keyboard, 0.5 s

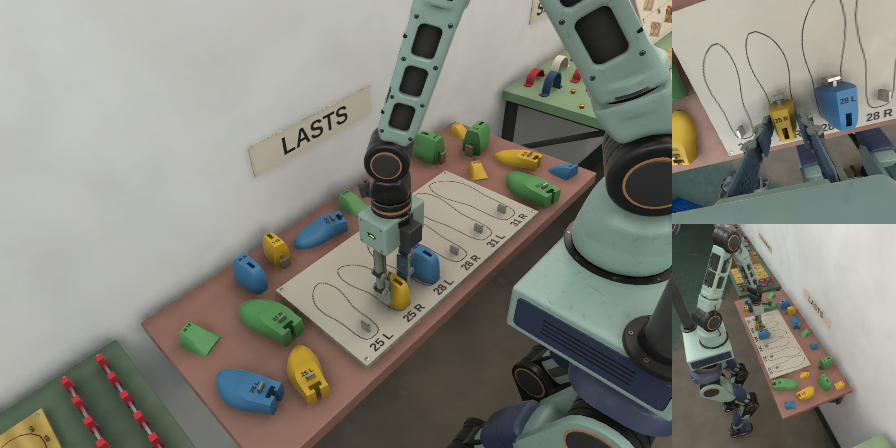R 39 672 619, 0 100 0, 73 0 69, 39. Base. Camera 724, -6 64 76, 100 10 0

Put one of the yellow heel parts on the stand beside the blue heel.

> f1 z12
